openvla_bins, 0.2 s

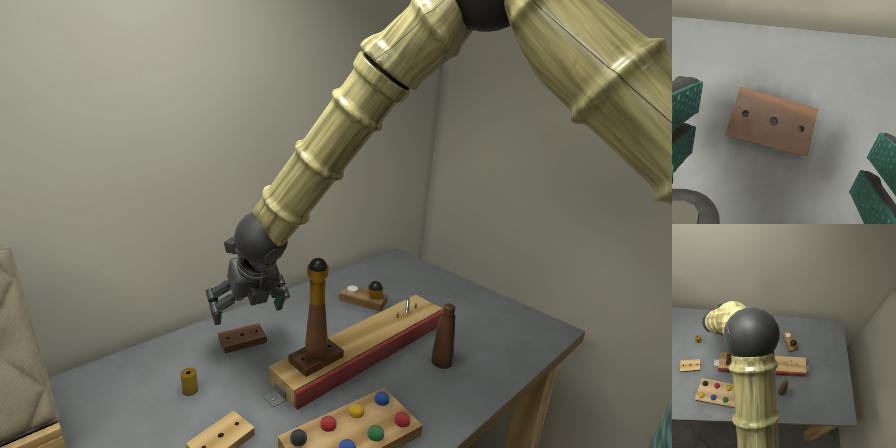R -181 166 892, -26 63 74, 89 -14 43, 112. Camera 581, 3 -93 -36

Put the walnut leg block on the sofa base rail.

123 143 140 128 128 128 255
